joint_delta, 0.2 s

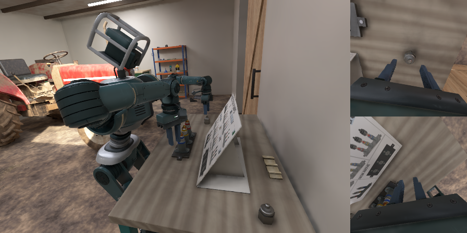R joints 124 52 -109 131 -69 83 -70, 323 -177 172, 0 0 -100, -57 -82 0, 25. L joints 83 80 -82 112 -91 91 26, 389 385 93, 0 -1 -100, 12 99 0, 62. Torso joints 374. Base. Camera 510 -735 495, -28 89 -35, 96 27 -9

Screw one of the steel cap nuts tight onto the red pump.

L487500494497491483504500 B500500500
